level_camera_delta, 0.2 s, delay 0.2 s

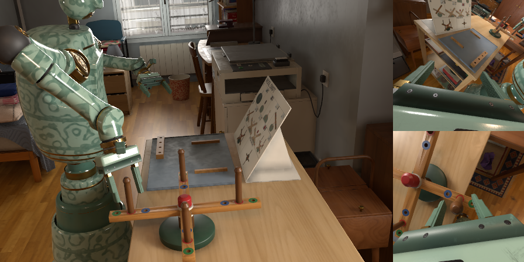R -219 558 951, 21 94 -26, -79 0 -62, 61. L -209 539 1828, 51 47 -72, -78 -11 -62, 110. Base. Camera 1486, -2 38 93, 100 6 0

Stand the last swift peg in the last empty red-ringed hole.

R502439500500500500503 L500500500 B500500500
